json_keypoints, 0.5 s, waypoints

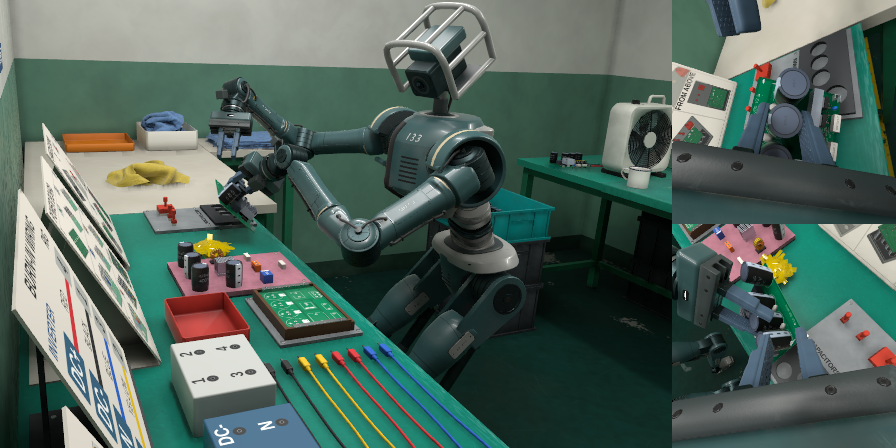R 549 -188 199, 21 64 -74, 95 -31 0, 27. L 527 -119 127, 51 -70 -49, -72 -4 -69, 34. Base. Camera 768 1534 528, -28 -92 -28, -96 28 5
{"right": {"points": [523.6, -264.9, 288.5, 526.3, -181.3, 199.3, 570.8, -195.7, 199.4]}, "left": {"points": [465.4, -34.4, 186.0, 506.9, -120.0, 108.0, 546.3, -117.7, 145.3]}, "base": [0.0, 0.0, 0.000]}

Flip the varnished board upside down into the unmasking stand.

{"right": {"points": [523.8, -265.0, 288.3, 526.5, -181.4, 199.1, 571.0, -195.9, 199.1]}, "left": {"points": [453.4, -45.2, 161.4, 518.3, -137.4, 119.0, 527.4, -137.4, 138.1]}, "base": [0.0, 0.1, 0.000]}
